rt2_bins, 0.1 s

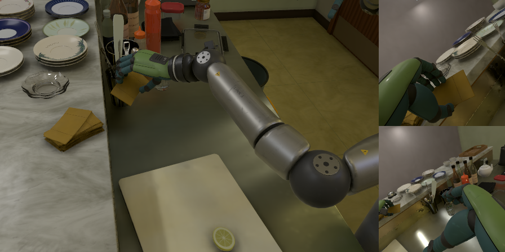R 449 -26 1272, 39 76 -52, 92 -34 19, 96, tips 15 -12 123, 21 106 124, 4 106 125, -13 107 122, -28 104 102. L 752 363 1115, 54 8 -84, -83 -16 -54, 43, tips 15 -18 124, 21 -75 125, 4 -77 125, -12 -71 122, -28 -73 109. Camera 272 963 1640, 35 -67 -66, -86 -51 6

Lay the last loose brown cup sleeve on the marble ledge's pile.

0 128 128 128 128 128 128 0 128 128 128 128 128 128 128 128 128 128 128 128 128 128 128 131 145 134 129 136 127 180 128 128 128 128 128 128 128 128 128 128 128 128 128 128 128
